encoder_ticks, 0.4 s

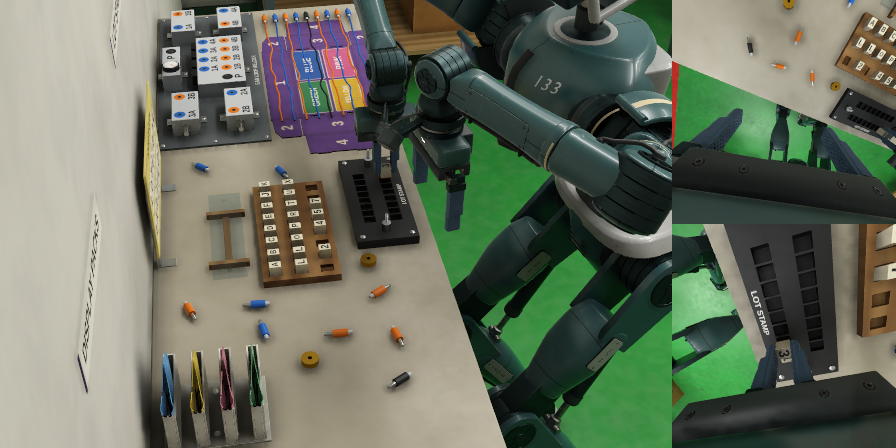R joints 119 45 -122 136 -83 69 4, 306 -163 51, 0 -1 -100, 98 -18 0, 19. L joints 129 49 -101 115 -59 97 -115, 360 188 239, 0 0 -100, 0 -100 0, 110. Torso joints 289. Base. Camera 830 1209 1083, -23 -75 -62, -95 31 -2
3408,2565,655,3597,1108,2831,2089,19,3520,2605,904,3353,1381,3153,744,110,289,0,0,2048

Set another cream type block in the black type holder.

3399,2563,650,3595,1095,2825,2093,0,3520,2605,904,3353,1381,3154,744,110,289,0,0,2048
